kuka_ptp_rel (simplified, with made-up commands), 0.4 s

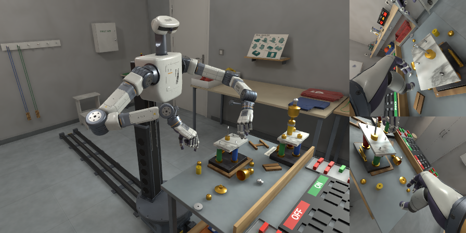R joints -16 63 3 136 46 -65 26, 401 -299 202, 0 0 -100, 96 26 0, 32, tips 15 14 125, 15 79 126, 7 44 74, -10 40 66, -21 39 59. L joints 71 25 -83 81 91 -49 -51, 595 -13 191, 26 -4 -96, 8 100 -2, 34, tips 15 -22 125, 23 -71 126, 6 -71 126, -10 -41 64, -22 -40 58. Torso joints 808. Base. Camera 870 -1145 775, -50 78 -38, 85 53 -3

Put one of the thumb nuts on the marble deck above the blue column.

L: PTP_REL {A1 -5.55, A2 -9.29, A3 1.97, A4 -24.07, A5 8.11, A6 -1.67, A7 -20.60}
L: GRIP(34.0)
L: SET_ring({ring_x 0.0, ring_y 1.1, ring_z 1.1})
L: SET_little({little_x 0.8, little_y 0.3, little_z 1.1})
